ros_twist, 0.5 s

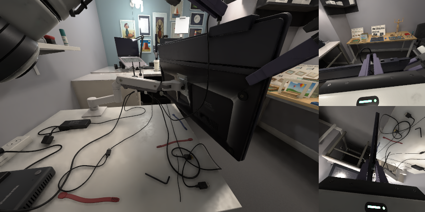R 458 -201 352, 72 20 -66, -42 89 -19, 24. L 574 -110 517, 40 -85 -34, -91 -42 0, 11. Base. Head 7 26. Camera 162 12 402, 89 11 -44, 12 -99 0

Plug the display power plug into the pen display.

right_twist: {linear: {x: 0.000, y: 0.000, z: 0.000}, angular: {x: 0.00, y: 0.00, z: 0.00}}
right_gripper: {position: 0.000}
left_twist: {linear: {x: -0.002, y: -0.001, z: 0.000}, angular: {x: 0.00, y: 0.00, z: 0.00}}
left_gripper: {position: 0.000}
cmd_vel: {linear: {x: 0.000, y: 0.000}, angular: {z: 0.000}}
head: {pan: 0.00, tilt: 0.00}
